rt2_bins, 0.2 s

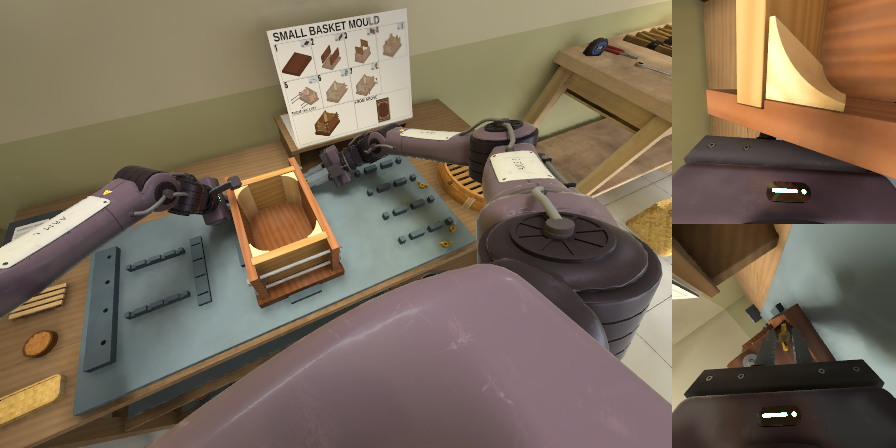R 608 -281 70, 35 83 -42, -57 -17 -81, 22. L 653 -50 70, 43 -34 -84, -85 16 -50, 16. Base. Head -35 56. Camera 115 -42 638, 46 -32 -83, -57 -82 0

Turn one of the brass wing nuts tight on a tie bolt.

0 127 127 129 90 59 173 149 128 128 128 128 128 128 255 128 128 128 128 128
